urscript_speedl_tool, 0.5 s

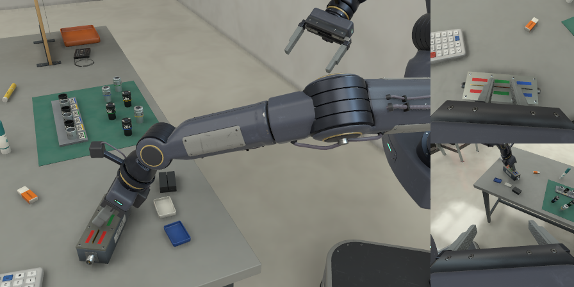R 236 381 981, -56 67 -49, -76 -17 63, 110. L -234 582 629, -59 80 7, 13 1 99, 34. Camera 641, 0 55 84, 100 0 0

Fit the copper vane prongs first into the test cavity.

speedl(in_tool([0.000, 0.000, 0.000, 0.00, 0.00, 0.00]), a=5) # right
rq_move(0) # right
speedl(in_tool([0.001, 0.000, -0.001, 0.00, 0.00, 0.00]), a=5) # left
rq_move(141) # left
